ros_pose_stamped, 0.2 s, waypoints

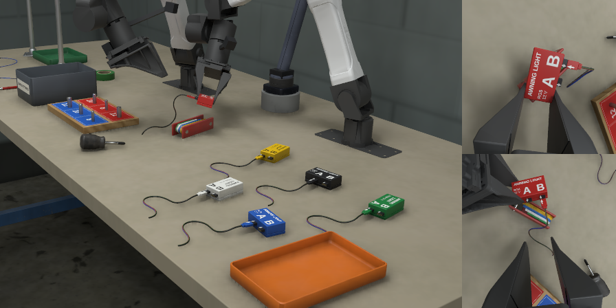R 348 -36 136, -23 46 -86, 65 73 21, 32. L 264 19 76, 46 19 -87, 72 -65 24, 34. Camera 1172 1123 472, -62 -70 -35, -75 66 2
right_pose: {position: {x: 0.3482, y: -0.0360, z: 0.1365}, orientation: {x: -0.320, y: -0.909, z: -0.185, w: 0.192}}
right_gripper: {position: 0.0318}
left_pose: {position: {x: 0.2642, y: 0.0187, z: 0.0756}, orientation: {x: 0.872, y: 0.416, z: 0.257, w: 0.016}}
left_gripper: {position: 0.0343}

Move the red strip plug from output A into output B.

right_pose: {position: {x: 0.3679, y: -0.0772, z: 0.1443}, orientation: {x: -0.335, y: -0.904, z: -0.201, w: 0.173}}
left_pose: {position: {x: 0.2731, y: 0.0278, z: 0.0728}, orientation: {x: 0.874, y: 0.414, z: 0.254, w: 0.013}}
left_gripper: {position: 0.0243}
